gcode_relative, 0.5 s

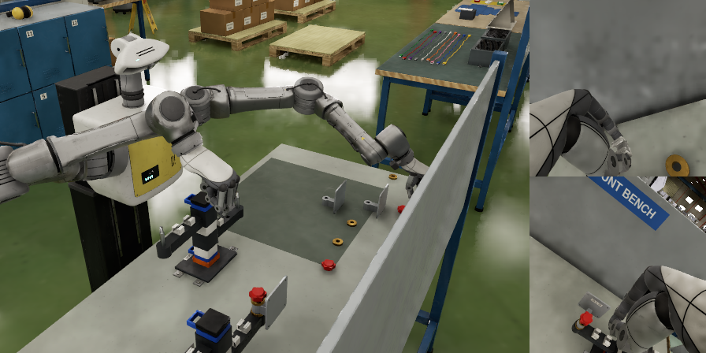R 567 -282 354, 0 1 -100, 100 1 0, 0, tips 19 49 128, 18 55 135, 7 48 71, -11 45 63. L 825 444 76, 2 1 -100, -92 -40 -3, 9, tips 16 -34 134, 17 -69 135, 7 -49 68, -11 -47 60. Base. Camera 1091 -989 940, -44 75 -50, 86 52 1

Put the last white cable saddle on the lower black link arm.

T1 G91 G1 X-1.7 Y1.3 Z0.9
T1 M100 (thumb) -7.4 -32.5 28.0
T1 M100 (index) -8.4 29.9 37.0
T1 M100 (middle) 0.1 1.1 -4.5
T1 M100 (ring) 0.0 1.3 -4.8
T2 G91 G1 X-1.0 Y0.3 Z1.2 A-0.5 B0.1 C0.0 S0.0
T2 M100 (thumb) -1.0 0.1 0.3
M100 (base) -57.4 78.3 0.1
